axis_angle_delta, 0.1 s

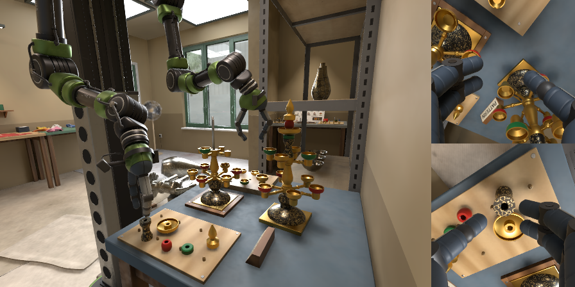R 354 -255 95, 0 0 -100, -90 44 0, 33, tips 0 -25 145, 12 24 146, -12 24 147. L 499 97 222, 0 -1 -100, 87 49 -1, 41, tips 0 30 145, 12 -28 146, -12 -28 146. Base. Camera 748 -556 333, -51 84 -19, 86 51 -3

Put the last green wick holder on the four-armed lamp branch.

right position: 0.0 0.0 0.0; thumb: 0.0 0.0 0.0; index: 0.0 -0.1 0.0; middle: 0.0 -0.1 0.0
left position: -2.8 3.8 -5.1; rotation: 0.78 -0.51 -0.37 0.3; gripper: 4.1; thumb: 0.0 0.0 0.0; index: 0.0 0.0 0.0; middle: 0.0 0.0 0.0
base: 0.0 0.0 0.0
